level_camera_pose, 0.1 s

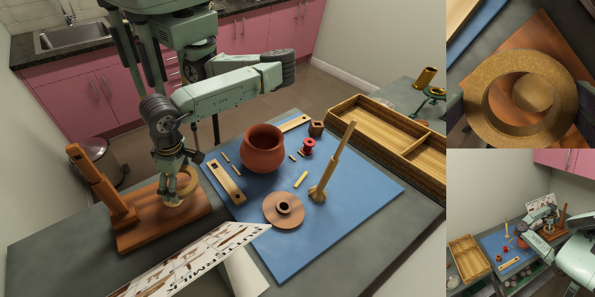R -147 531 368, -2 100 2, -23 1 -97, 110. Base. Camera 622, -3 73 68, 100 4 0
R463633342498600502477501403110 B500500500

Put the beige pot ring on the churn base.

R458639339500600500478500402101
